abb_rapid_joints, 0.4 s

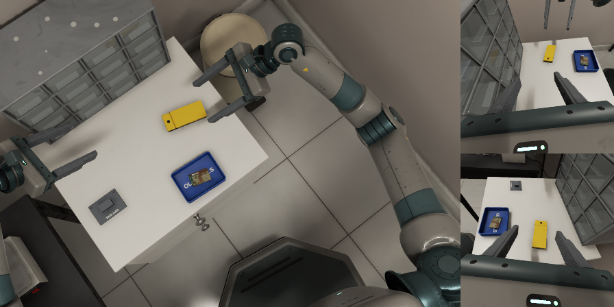R joints 51 21 -30 93 -99 87 -36, 671 -28 119, 8 77 -63, 99 -10 0, 90. L joints 67 52 -49 81 -68 78 -52, 704 286 178, 19 -75 -64, -97 -25 0, 80. Torso joints 559. Base. Camera 308 101 1269, 18 -10 -98, -47 -88 0
T_ROB_R: MoveAbsJ [51.3,21.2,-30.0,93.1,-99.0,87.1,-36.4], vmax, fine, tool0;
T_ROB_R: g_MoveTo 90.0;
T_ROB_L: MoveAbsJ [66.9,52.1,-48.6,81.2,-68.5,77.9,-52.1], vmax, fine, tool0;
T_ROB_L: g_MoveTo 80.2;
Set_torso [559.2];
Set_base [0.0,0.0,0.0];

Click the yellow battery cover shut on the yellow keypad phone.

T_ROB_R: MoveAbsJ [51.7,21.7,-29.6,93.6,-98.2,87.6,-36.0], vmax, fine, tool0;
Set_base [0.0,-0.1,0.0];
